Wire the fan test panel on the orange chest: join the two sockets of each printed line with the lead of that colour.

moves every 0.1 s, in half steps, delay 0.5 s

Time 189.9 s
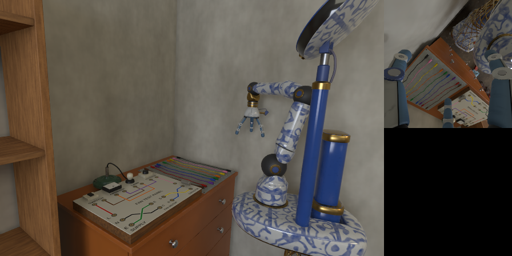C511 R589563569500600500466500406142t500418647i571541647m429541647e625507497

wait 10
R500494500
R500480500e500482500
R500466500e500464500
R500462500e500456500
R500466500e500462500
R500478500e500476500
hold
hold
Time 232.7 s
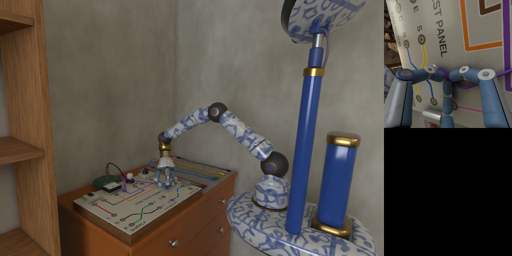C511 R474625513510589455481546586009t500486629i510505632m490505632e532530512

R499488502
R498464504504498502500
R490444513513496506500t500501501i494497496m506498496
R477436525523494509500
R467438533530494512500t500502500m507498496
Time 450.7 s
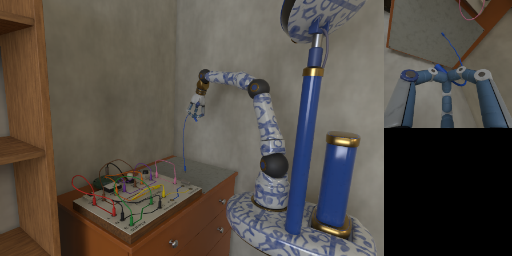C511 R506543580479593529420467550002t500490630i508502633m492502633e576502506

R564548464489502490500
R539572470490506493500
R509584477491508496500
R468586487486514496500
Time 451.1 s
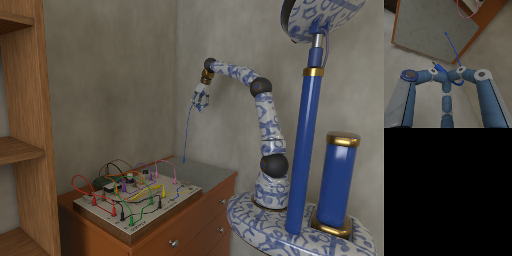C511 R514528576479593529420466550002t500490630i508502633m492502633e577500502

R439584489483520494500
R428582479486522496500
R435578460494524499500
R450570434502524501500
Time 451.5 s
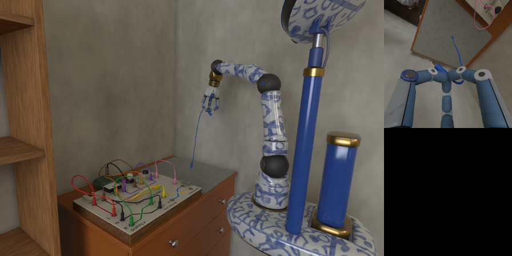C511 R527536567487597522419477554002t500490630i508502633m492502633e582496492

R461564419509524504500
R468562414512526508500
R471560411512524508500
R471560411512524508500
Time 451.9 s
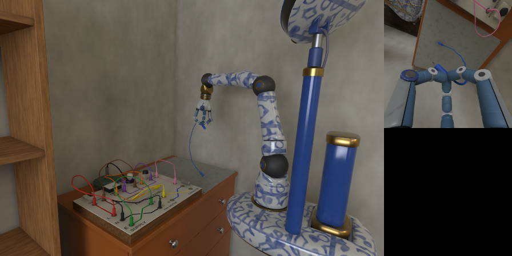C511 R518553565492599514425485565002t500490630i508502633m492502633e578499498

R470560410513524510500
R470558410513522510500
R471560413513522510500
R472566425516522512500
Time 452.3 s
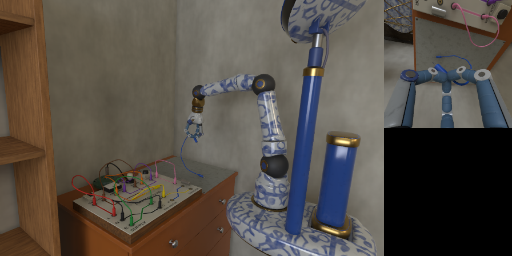C511 R506571548493598520442480579002t500490630i508502633m492502633e576497491

R479568441522520515500e467510513
R488566470528514516500
R495560497533508515500
R497558507533506514500
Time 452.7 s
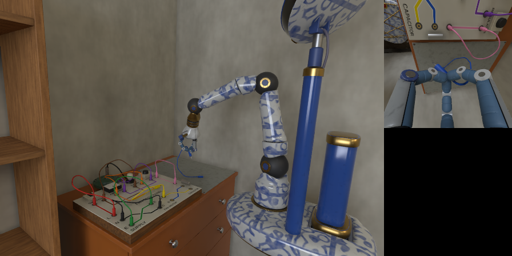C511 R499584529491595531458468585002t500490630i508502633m492502633e576496483

R498554510532504513500
R499540511526504510500
R500526509518502509500
R500512504
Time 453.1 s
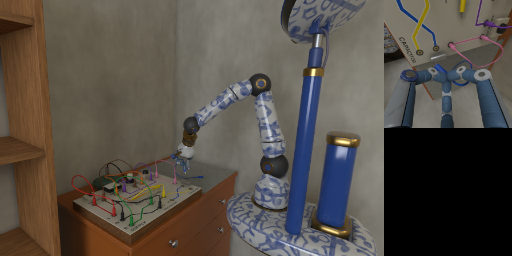C511 R494599517488587549473450582002t500490630i508502633m492502633e568498486

hold
hold
R497510501500502500500
R494518504
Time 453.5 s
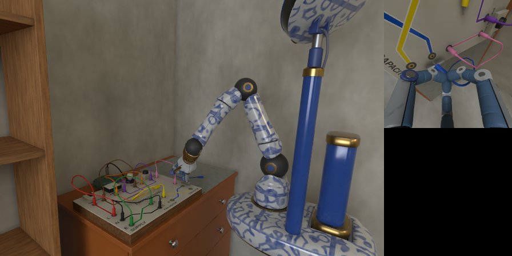C511 R493610519483572567481431569002t500490630i508502633m492502633e555503488

R497518507
R504514511
R505508509
R503506504
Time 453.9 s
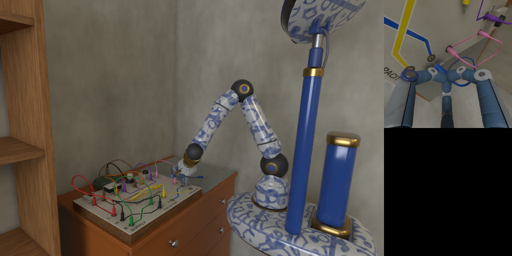C511 R493611520481569570483428567002t500490630i508502633m492502633e553504489

hold
hold
hold
R501502494501500498500t500504498i486495490m514495490
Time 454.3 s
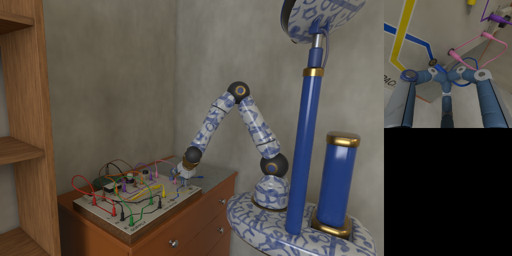C511 R493615521482569570483428567002t500490630i508502633m492502633e550506491

R502504487t500506497i484494488m516494488
R502512487i484494487m516493487
R501518494t500506496i483493487
R500520500
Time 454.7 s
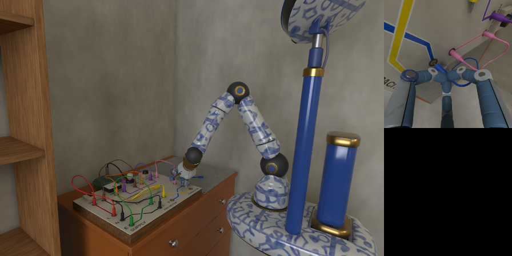C511 R493616522482569570483428567002t500491630i508502633m492502633e549506491

R500522500m517492487
hold
Rt500505497
hold
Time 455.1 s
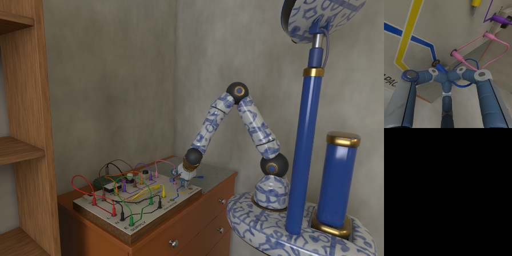C511 R493617520482569570483427567001t500492630i508502633m492502633e548507491

hold
R501504503t500503498i485493489m515493489
R501498503t500498500i493497494m507497494
R501492498t500493502i503503498m497503498
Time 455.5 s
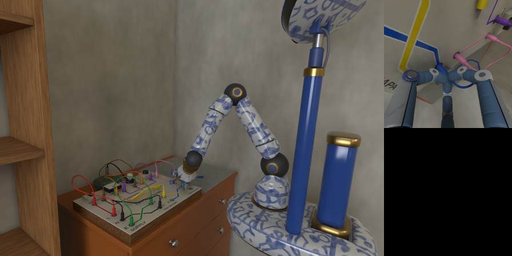C511 R493618519482568571483427566001t500493629i508503633m492503633e546508491

R502486490t500491502i506506499m493506499
R506474478t500493502i507507500m493507500
R505460471501500498500i505504501m495504501
R494442471501494489500
R482430474501486480500
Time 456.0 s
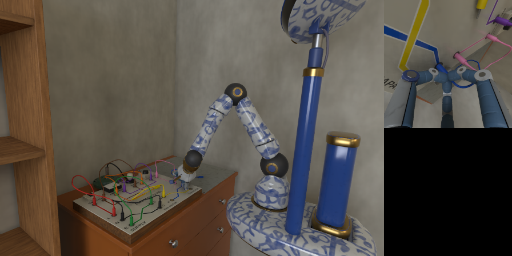C511 R493618519482569570483428567002t500491630i509502633m492502633e547508491

R472434480499482475500
R469446490499480471500e511496505
R471468495499478469500m500499500
R477484498499476471500
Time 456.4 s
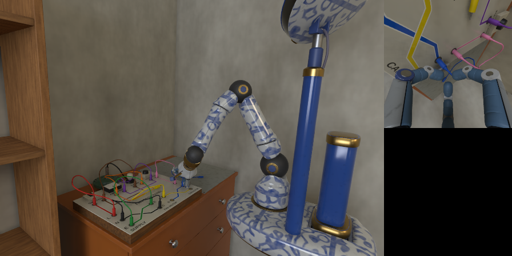C511 R494611514483569570481428566018t500483632i515509633m485509633e551505488

R481496498499476471500
R486502498499476471500
R485506499498476472500
R486506498496476471500
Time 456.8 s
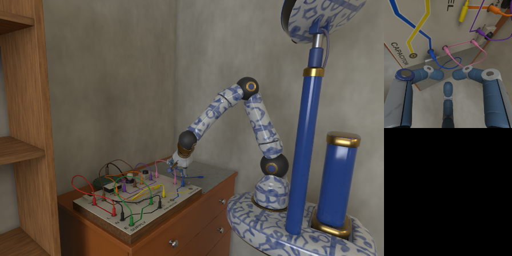C511 R488598511487573567458435563019t500483632i515509633m485509633e557501485

R486506498496476471500
R486506498495476473500
R486506498495476473500
R486506498495474473500
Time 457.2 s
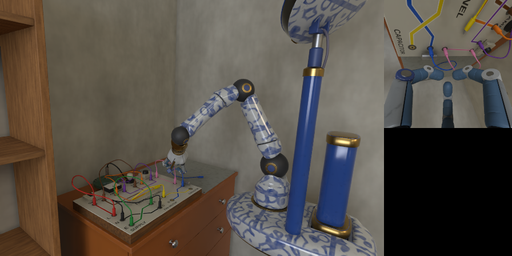C511 R484597510492576564433448554018t500483632i515509633m485508633e554503488

R485506499495474473500
R486504498494474475500
R486504498494474475500
R486506498492474474500
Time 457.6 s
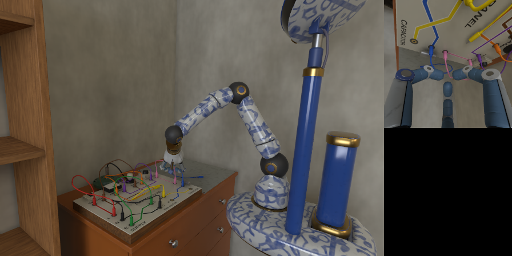C511 R482599509498580560415466542018t500483632i515509633m485508633e549506491

R486506498492474474500e477524520
R485506499492474474500
R485506499491474476500
R486506498491474476500
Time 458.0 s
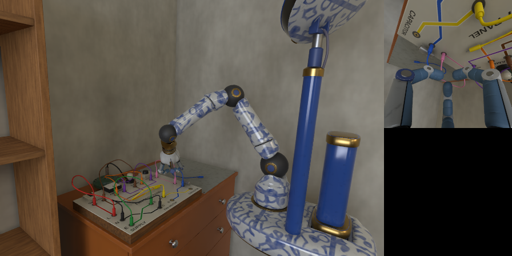C511 R478600509503582557404486524018t500483632i515509633m485508633e545510494

R486506498491474476500
R486506498491474476500
R486504498491474478500
R486504498491474478500
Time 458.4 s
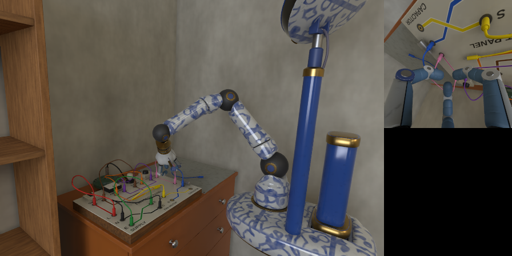C511 R475602508509585553400507505018t500483632i515509633m485508633e540514498

R486506498489472477500
R484508497489472477500
R484508497488472479500
R483512499488474479500
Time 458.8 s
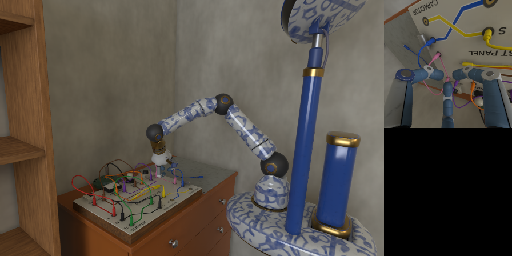C511 R473603508514586549404523487018t500483632i515509633m485508633e535519500

R477520498488474479500
R469528494488472479500
R466534493487472481500
R466538493486474482500
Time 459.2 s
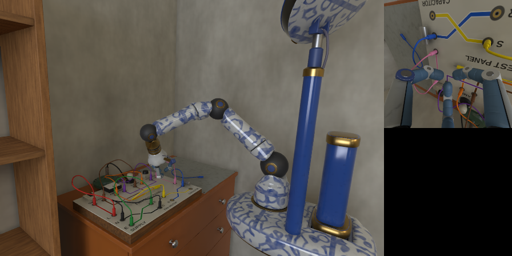C511 R469604507520587545416539462018t500483632i515509633m485508633e531525502

R471532495489480486500
R479522497494488490500
R490510498497494496500
hold
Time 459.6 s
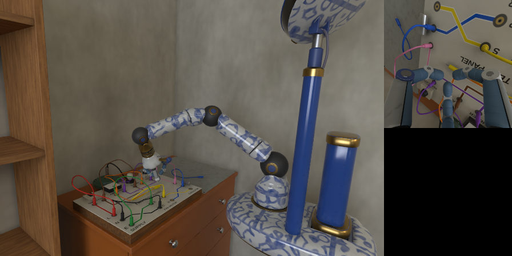C511 R463609506526588541433547442018t500483632i515509633m485508633e524533502

R502500501
hold
hold
hold
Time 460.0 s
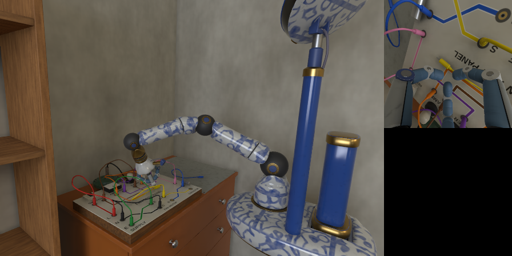C511 R458615505530588538446548431018t500483632i515509633m485508633e517543499

R508510511500502500500e503504517
R515524520499504502500
R515536520499504502500
R512538517500504500500
R506532510500504500500
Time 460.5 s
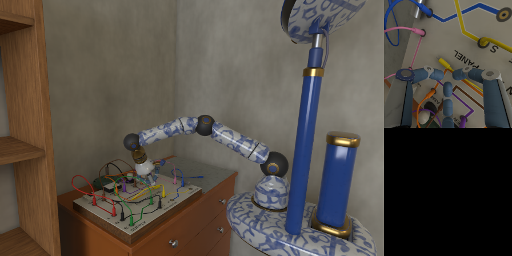C511 R458616505529588538446548430018t500483632i515509633m485508633e517544499

R503524504
R502512501
Rt500502501i498499501m503499500
Rt500503501i497498501m504499500
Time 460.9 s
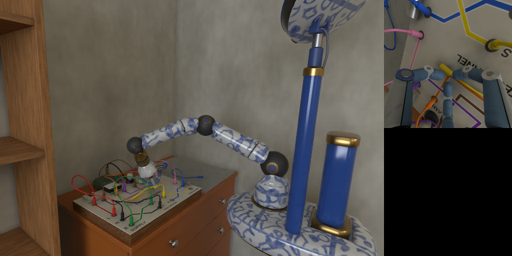C511 R461622508530588537444547432018t500483632i515509633m485508633e518544503

Ri496498501m504499500
Rt500503501i496498500m504498500
Ri500501500m504498500
Ri500501500m500501500
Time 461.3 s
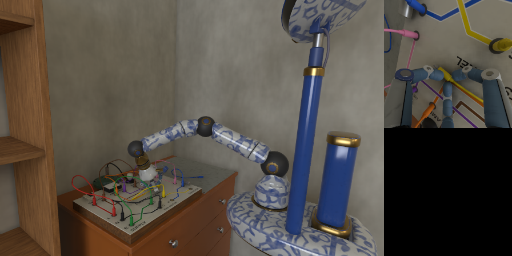C511 R461625509530588537443547433018t500483631i514508632m485507632e517546504

Rt500499501i498499499m502499499
Rt500501500i495497497m504498497
Rt500502500i494497497m505497497
hold
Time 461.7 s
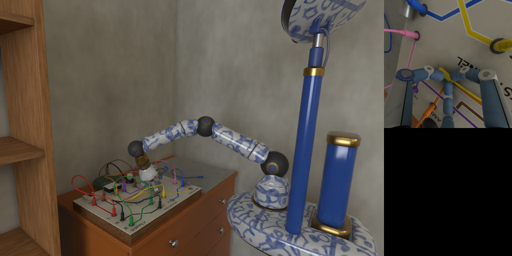C511 R461625509530588537443547433012t500484631i511506633m489506633e517546504

Rt500503500i494498497m505498497
Rt500504499i493497496m506497496
R500508500
Rt500503500i493497495m507497495
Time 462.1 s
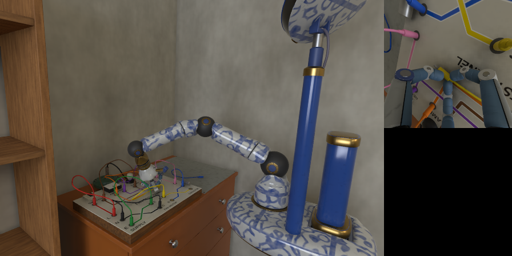C511 R461625509530588537443547433012t500483631i511506632m489506632e517546504

hold
hold
hold
hold
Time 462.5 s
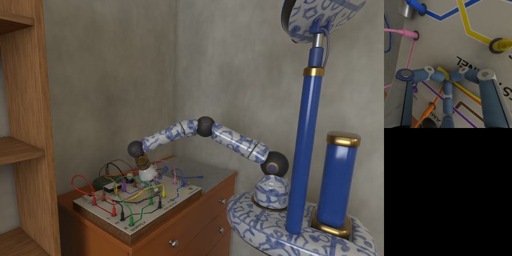C511 R461625509530588537443547433008t500485629i510505632m490505632e517546504

R502482501499502502500
R502458501501506503500
R507448503505514509500t500501501i493498496m507497496
R511454505507524514500
R514458509505530518500i493497496
R514462509503534517500t500502500e526470515
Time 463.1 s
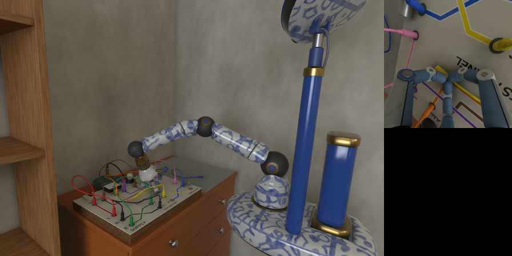C511 R461625509530588537443547433005t500488627i509504631m491504631e517546504

R514462507504534515500e525474512
R514464509506532516500m508497495
R514462507506532516500i492497495
R514462507504532515500t500502500
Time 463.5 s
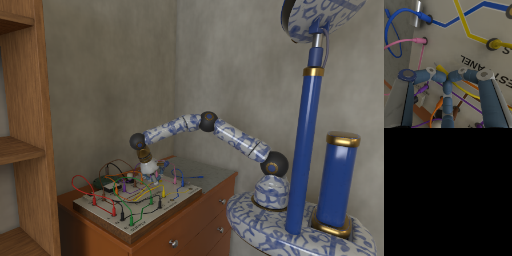C511 R462616510528589536433545441005t500488629i509504632m491504632e521539505

R512464508502532514500
R514464509502534514500
R514462509504534515500
R514464507504532515500
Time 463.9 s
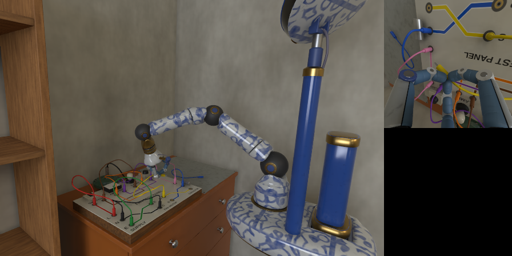C511 R465608511524591533415536462004t500488630i509504632m491504632e527532507

R516470508502534514500
R520476509500534513500
R522482510500534513500e532478507
R526490510502534514500
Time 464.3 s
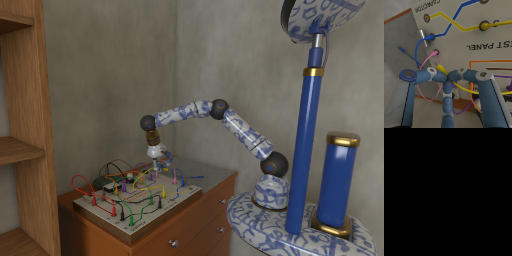C511 R468599513521593530405526485004t500489630i509504632m491504632e533525507

R528494511500534513500
R529496509500534513500
R528498511501534512500
R528498511501534512500t500501500m509497495
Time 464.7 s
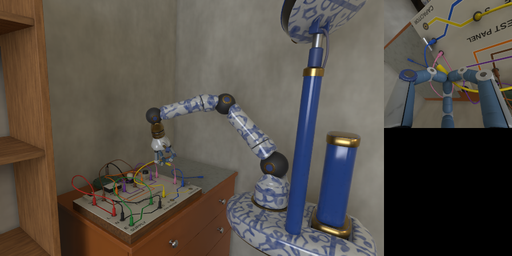C511 R472593515518595527402515511004t500489630i509504632m491504632e540519506

R528496511498534513500i491497495
R530496512498534513500
R530496512499536511500t500501500
R529498509499536511500t500502500
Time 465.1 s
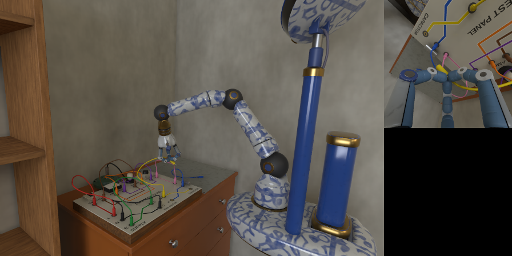C511 R478591517514596523407504536003t500490629i509503632m491503632e548513507

R528498511499534511500m509497494
R528496511498534510500e533484491
R529496509497534512500i490497494m510497494e531484490
R528498511498534510500
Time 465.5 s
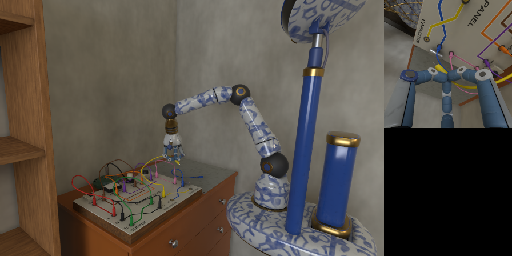C511 R484591519510597520420496559002t500490629i509502633m492502633e555508505

R529496509498536510500
R528496511498536510500t500502499
R529498509498534510500
R530502507500534509500
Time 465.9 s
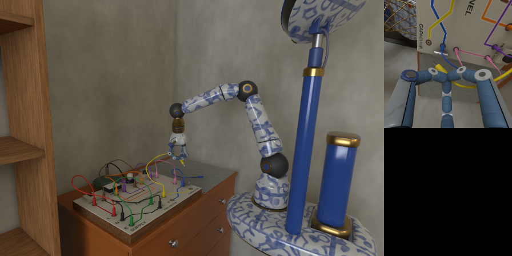C511 R490590521507598517439491579002t500491630i509502633m492502633e562504502

R528508502508532511500
R523514493517528510500
R518522482525518508500
R509530476532508507500
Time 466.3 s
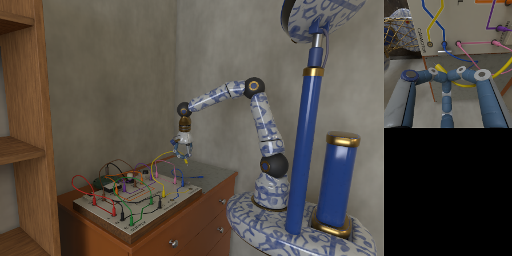C511 R496590523503599514463488592002t500491630i508502633m492502633e569500497

R507532472536504504500
R505532471536502504500
R502532472536500504500
R502534472537500502500
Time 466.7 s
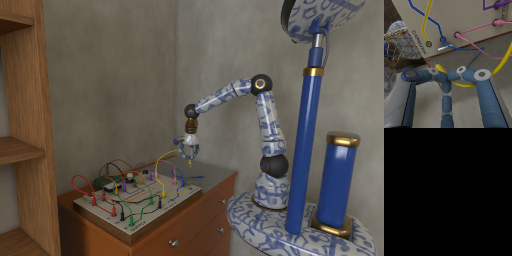C511 R502592524499598520488480597002t500491630i508502633m492502633e573497490

R501540474536500504500
R500544476533500505500
R501540485525500503500e432530521
R500534491516500503500
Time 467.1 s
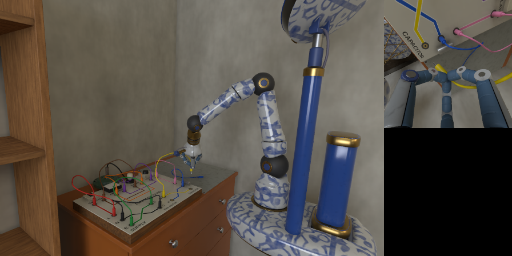C511 R503599519497589545493455589002t500491630i508502633m492502633e572496484

R499520497
R501508498
hold
hold
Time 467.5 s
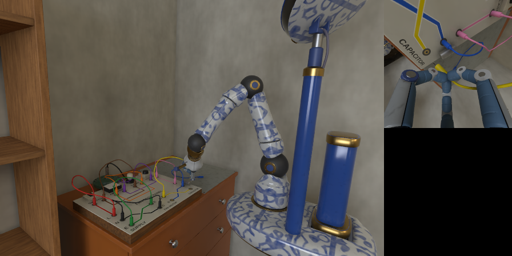C511 R504607514495574567494433574002t500491630i508502633m492502633e560500486

hold
R498508499
R497518501501502498500
R500520504
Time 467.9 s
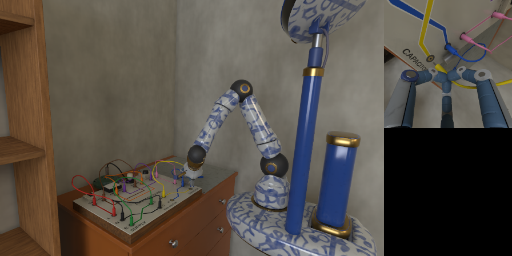C511 R503611513494569572495428569002t500491630i508502633m492502633e552504489

R505514509
R506508507
R503506504
hold
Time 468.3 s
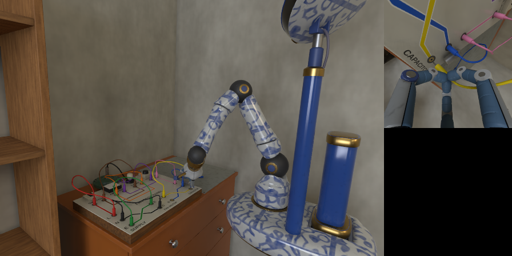C511 R503613513494569572495428569002t500491630i508502633m492502633e552504489

R500502500
hold
hold
R499502493500498500500t500505498i486495490m513495490
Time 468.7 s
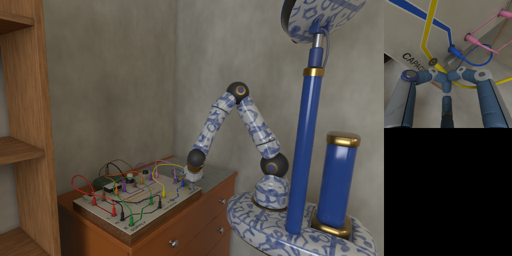C511 R504616514495569572495428569001t500491630i508502634m492502633e549506490

R500504487t500506497i484494488m516494488
R501510489t500506496i484493487
R500516496t500506496m516493487
R500518500497500501500t500506496
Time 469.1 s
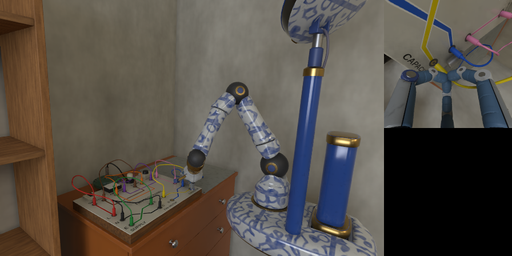C511 R504616514495569572495428569001t500491630i508502634m492502633e548506491

R500520500
R500514500
hold
hold
